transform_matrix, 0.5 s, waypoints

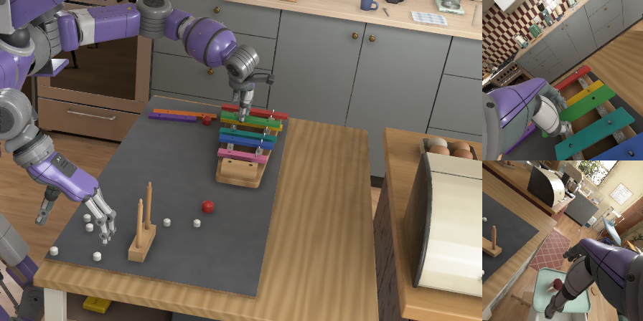R 388 -433 1097, 0 0 -100, 100 0 0, 96, tips 15 -12 123, 21 106 124, 4 106 125, -13 107 122. L 573 401 966, -1 -1 -100, 2 -100 1, 23, tips 14 -28 124, 24 -66 125, 6 -66 125, -11 -42 58. Base. Camera 723 -1346 1767, -7 88 -48, 98 14 12
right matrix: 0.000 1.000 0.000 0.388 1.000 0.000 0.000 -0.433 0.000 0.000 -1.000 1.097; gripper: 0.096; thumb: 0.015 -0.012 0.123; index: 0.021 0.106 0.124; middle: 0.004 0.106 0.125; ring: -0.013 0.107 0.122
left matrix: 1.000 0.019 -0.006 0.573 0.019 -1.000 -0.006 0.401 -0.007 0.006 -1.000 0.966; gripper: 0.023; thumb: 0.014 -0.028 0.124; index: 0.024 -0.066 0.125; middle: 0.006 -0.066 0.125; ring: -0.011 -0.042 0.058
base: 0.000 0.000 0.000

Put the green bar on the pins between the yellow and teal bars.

right matrix: 0.000 1.000 0.001 0.388 1.000 0.000 0.000 -0.434 0.000 0.001 -1.000 1.097
left matrix: 1.000 0.016 -0.005 0.574 0.016 -1.000 -0.002 0.400 -0.005 0.002 -1.000 0.962; gripper: 0.008; thumb: 0.015 -0.035 0.122; index: 0.023 -0.062 0.124; middle: 0.006 -0.062 0.124
